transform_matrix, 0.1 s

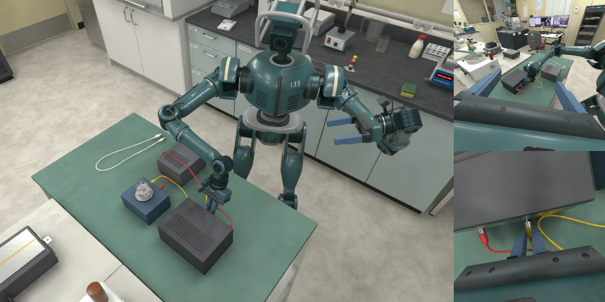R 546 -207 48, 34 -18 -92, -49 -87 -1, 13. L 462 171 439, 12 -96 -23, -96 -6 -27, 110. Base. Camera 1221 -43 1085, -69 -10 -71, -16 99 1
right matrix: 0.802 -0.493 0.336 0.546 -0.459 -0.870 -0.182 -0.207 0.382 -0.008 -0.924 0.048; gripper: 0.013
left matrix: -0.245 -0.962 0.124 0.462 -0.259 -0.058 -0.964 0.171 0.934 -0.268 -0.235 0.439; gripper: 0.110
base: 0.000 0.000 0.000

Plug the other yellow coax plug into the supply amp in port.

right matrix: 0.800 -0.491 0.345 0.552 -0.456 -0.871 -0.182 -0.209 0.390 -0.012 -0.921 0.048; gripper: 0.000
left matrix: -0.244 -0.962 0.123 0.463 -0.259 -0.058 -0.964 0.171 0.935 -0.267 -0.235 0.439
